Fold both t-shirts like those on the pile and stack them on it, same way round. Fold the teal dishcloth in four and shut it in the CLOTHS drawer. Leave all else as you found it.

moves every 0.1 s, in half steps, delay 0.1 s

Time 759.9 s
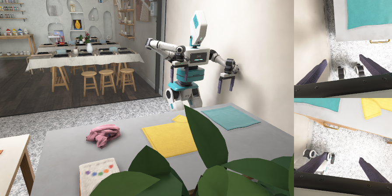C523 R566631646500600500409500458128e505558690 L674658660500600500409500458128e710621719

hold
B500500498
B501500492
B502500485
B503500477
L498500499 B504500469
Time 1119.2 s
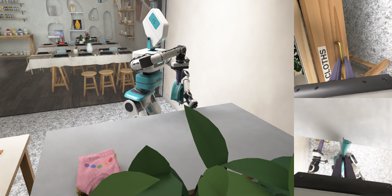C523 R561626612500600500406500467008e497574575 L613710624529553420482585550012e596644746

L492496523
L492496526
L492496526
L491496528
L489496531
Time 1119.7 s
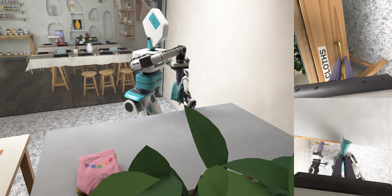C523 R561626612500600500406500467008e497574575 L611710629529553420482585550012e596645752

L488496533
L488496533
L490496534
L489498536
L489498536
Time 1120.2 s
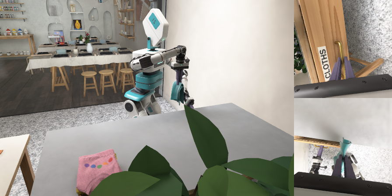C523 R561626612500600500406500467008e497574575 L608710638529553420482585550012e595645761

L487498537500502500500
L487498537
L486498539
L486498539
L487498537
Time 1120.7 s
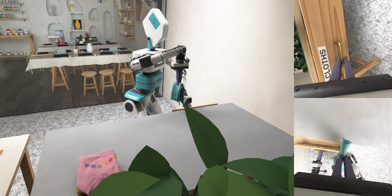C523 R561626612500600500406500467008e497574575 L604710647529553420482585550012e592645770

L487498537
L487498537e496488531
L487498537
L489498536
L489498536
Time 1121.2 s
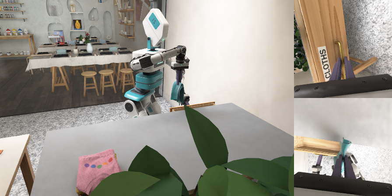C523 R561626612500600500406500467008e497574575 L601710657529553420482585550012e590643779

L488498533
L489498531
L489498531
L490498529
L491498528
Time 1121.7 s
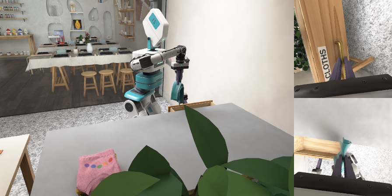C523 R561626612500600500406500467009e497574575 L598710666528553420482585550012e587641787

L491498525
L492498523
L493498522
L493498517
L497498512
